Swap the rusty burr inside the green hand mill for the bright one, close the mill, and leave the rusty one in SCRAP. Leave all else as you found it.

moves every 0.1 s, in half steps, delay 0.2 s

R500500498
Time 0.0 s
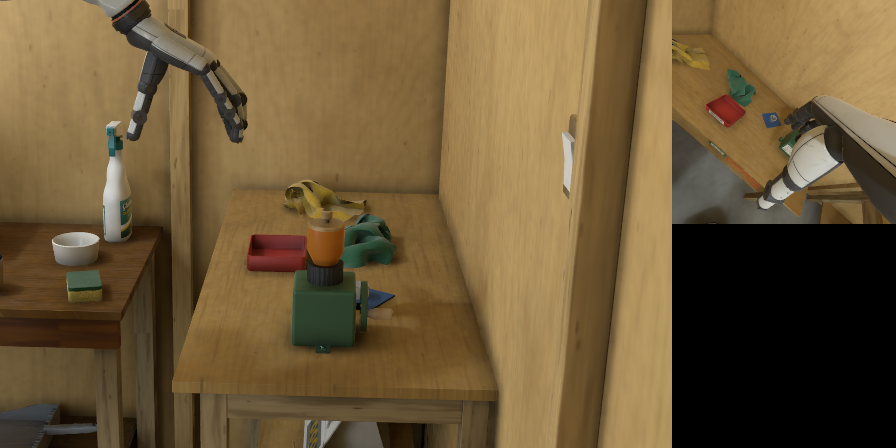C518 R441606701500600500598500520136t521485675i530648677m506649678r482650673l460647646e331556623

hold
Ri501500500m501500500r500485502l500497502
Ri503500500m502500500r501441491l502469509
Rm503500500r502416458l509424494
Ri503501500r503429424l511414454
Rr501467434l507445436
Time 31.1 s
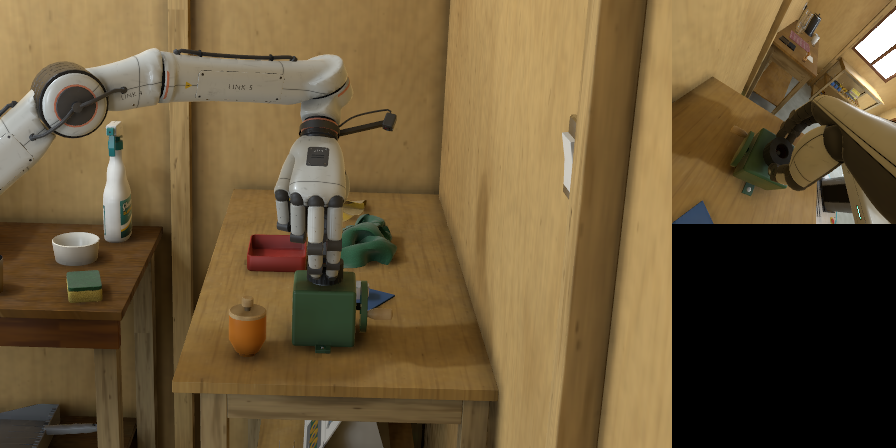C518 R501651670499600500494500400049t522530676i534600678m509601677r487557584l470557577e404586660

R498500500500428498500r499502498l500501497
R496500500500424498500
R496500500500420498500r500502499l500501499
R496500498500416498500
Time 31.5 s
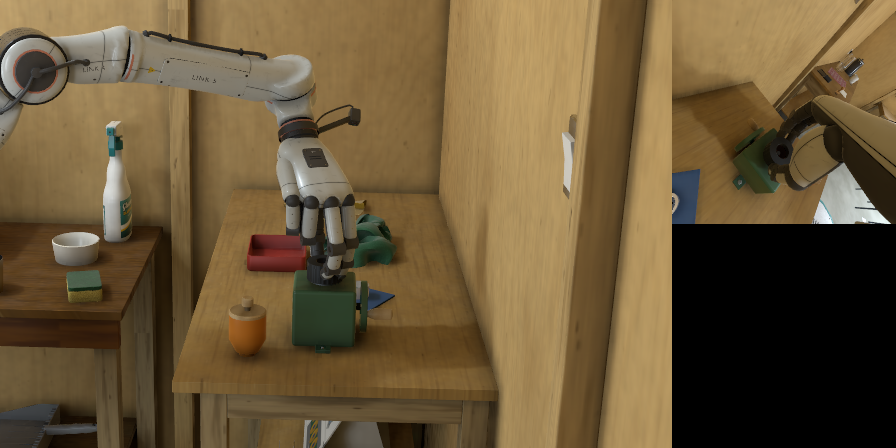C518 R501651670499600500545500411049t522530676i534600678m509601677r486559581l469559573e391573655

R496500498502414498500t500520496r500502499
R496500498502414498500
R496500498502426498500
R496500498502442498500
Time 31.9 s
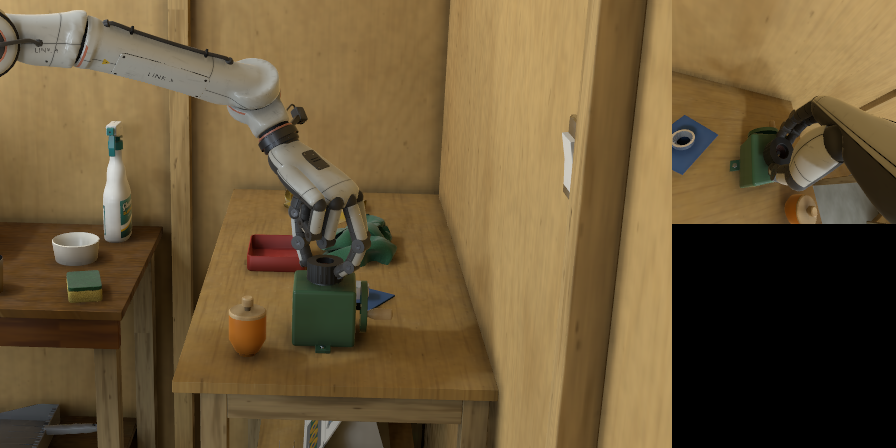C518 R501651670499600499585501448049t522530676i534600678m509601677r486560580l469559572e377563646

R496502498502450498500
R496502498502452498500
R496502498502452498500
R496502496502454500500
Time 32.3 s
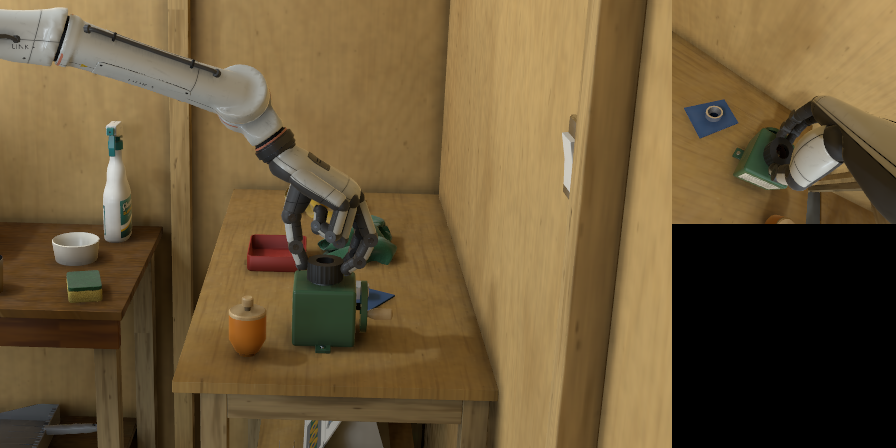C518 R501650671499600499600501494049t521531676i534600678m509602677r486561580l469560572e371560640

R498502496500454500500
R498502496500454500500
R498502496502454500500
R498502496502452500500
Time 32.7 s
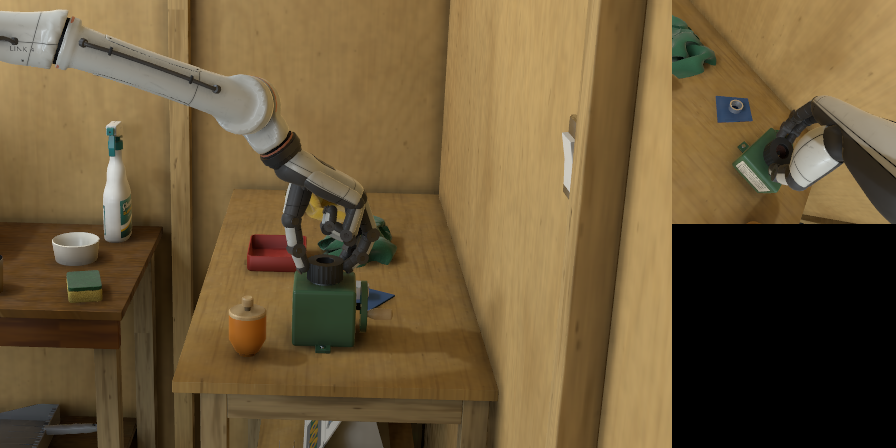C518 R501650671500600499596501529049t521531676i534600678m509602678r486561580l469560572e372560638

R498502496502448500500
R498502498502444500500
R498502496502442500500
R500502496502434502500
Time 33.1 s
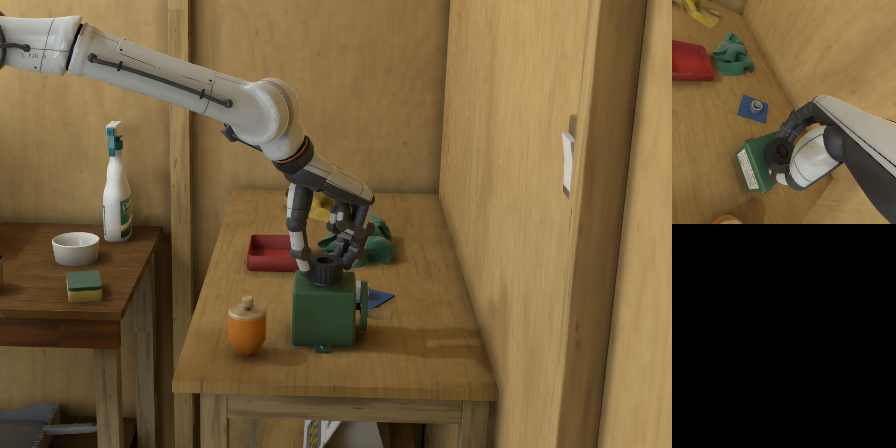C518 R501650670500600499575500566049t521531676i534600678m509602678r486561580l469560572e377562636

R500502498502426502500
R500502496500422502500
R500502498500422502500
R500502498502424502500
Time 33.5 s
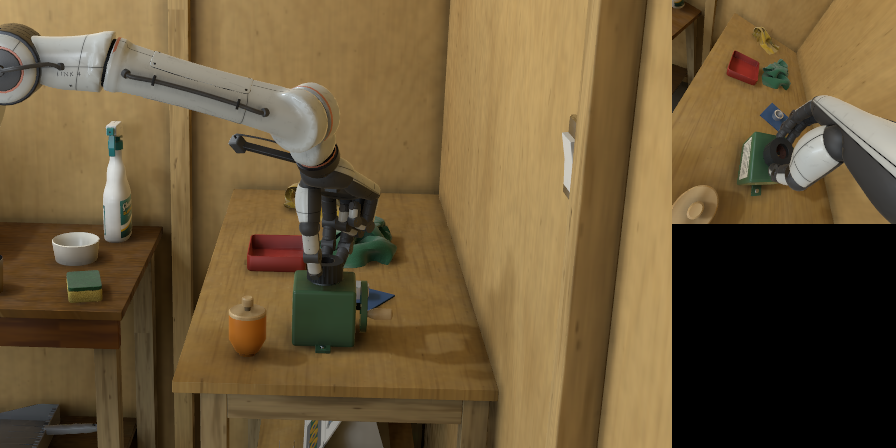C518 R501650670501600499532500595049t521530676i534600678m509602678r486561580l469560572e390569634

R500502498502432502500
R500502498500446502500
R500502498500454502500
R500502498498454502500
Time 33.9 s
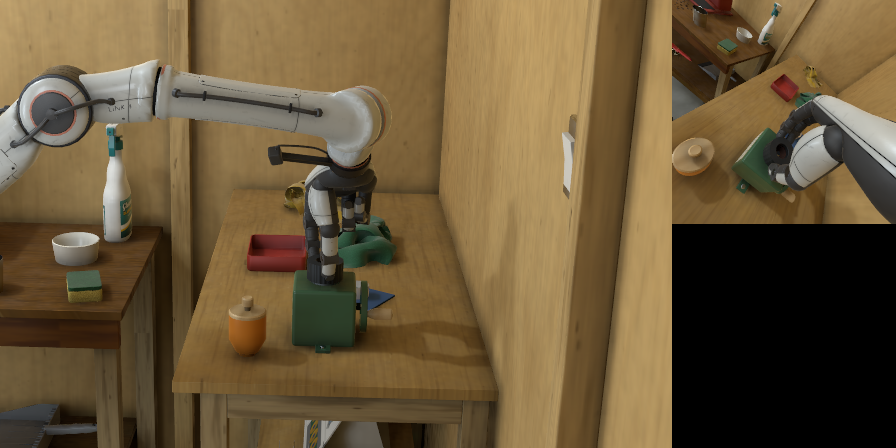C518 R501650670501600500480500598049t522530677i534600678m509601678r486561580l469560572e407583634

R500502498498458502500t500516497i499492498m499493498
R500502498500474502500t500505499i500497499m500498499
Rt500499500i500501500m500501500
R498504500498498502500t499498500
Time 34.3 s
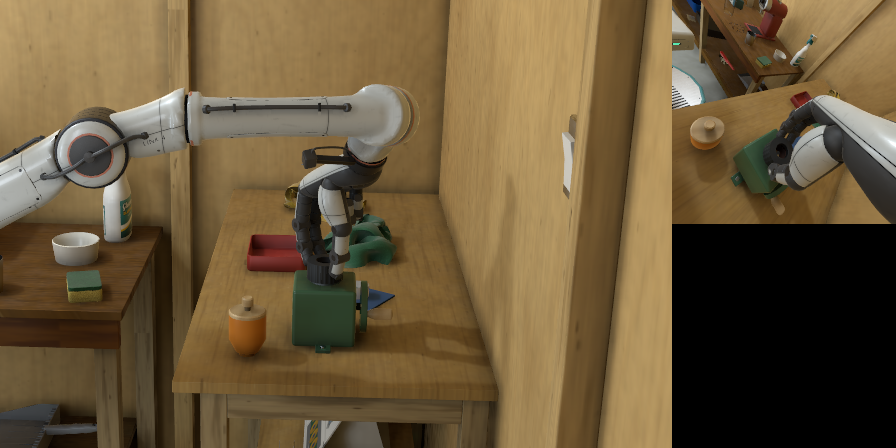C518 R501650670501600500450500587049t523530677i534601678m509602678r486561580l469560572e418598637

Rt499498500i499501500m500501500
Rt499498500i500502500m500502500
R498498498t499495500i500507500m500506500r500499502l500499502
Rt499495500i500507500r500500505l500500504
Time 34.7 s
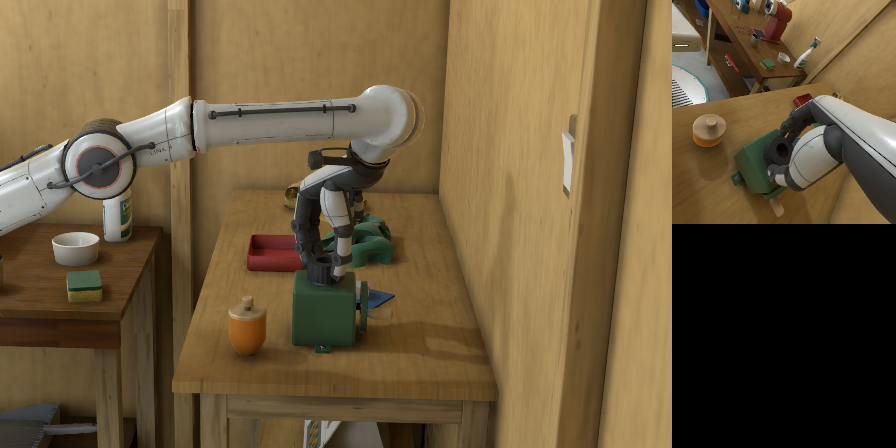C518 R501651670500600500448500586054t522528677i534603678m509603678r486561580l469560572e420602637

Rt499497500i500505500r500498505l500498505
R498500498500502500500i500501500r500495506l501497508
R498500498500518500500r500497506
R496498500500536500500r500498505l500500504
